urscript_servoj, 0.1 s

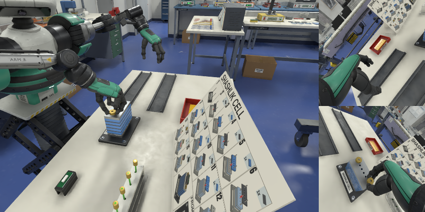R joints 135 51 -122 130 82 -44 41, 427 -63 124, 0 0 -100, 75 66 0, 16, tips 14 30 124, 24 59 126, 6 63 126, -10 42 56, -22 41 51. L joints 107 98 -80 131 88 -70 23, 415 322 182, 0 -1 -100, -98 21 0, 77, tips 15 -1 124, 24 -93 125, 7 -93 126, -10 -40 66, -22 -39 59. Torso joints 230. Base. Camera 776 -516 496, -30 78 -54, 93 36 0
servoj([2.3578, 0.8963, -2.1297, 2.2608, 1.4397, -0.7691, 0.7209]) # right
rq_move(213) # right
set_thumb([0.014, 0.030, 0.124]) # right
set_index([0.024, 0.059, 0.126]) # right
set_middle([0.006, 0.063, 0.126]) # right
set_ring([-0.010, 0.042, 0.056]) # right
set_little([-0.022, 0.041, 0.051]) # right
servoj([1.8627, 1.7067, -1.4002, 2.2860, 1.5275, -1.2254, 0.4046]) # left
rq_move(51) # left
set_thumb([0.015, -0.001, 0.124]) # left
set_index([0.024, -0.093, 0.125]) # left
set_middle([0.007, -0.093, 0.126]) # left
set_ring([-0.010, -0.040, 0.066]) # left
set_little([-0.022, -0.039, 0.059]) # left
set_torso([0.230])
set_base([0.000, 0.000, 0.0000])

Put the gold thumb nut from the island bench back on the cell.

servoj([2.2813, 0.8114, -2.0120, 2.3196, 1.2003, -1.0885, 1.3505]) # right
rq_move(252) # right
set_thumb([0.017, 0.040, 0.122]) # right
set_index([0.022, 0.050, 0.123]) # right
set_middle([0.006, 0.055, 0.123]) # right
set_ring([-0.010, 0.041, 0.056]) # right
set_little([-0.021, 0.041, 0.052]) # right
servoj([1.8630, 1.7092, -1.3999, 2.2879, 1.5280, -1.2250, 0.4041]) # left
set_thumb([0.015, 0.000, 0.124]) # left
set_ring([-0.010, -0.041, 0.065]) # left
set_little([-0.021, -0.039, 0.059]) # left
set_base([0.000, 0.000, 0.0005])
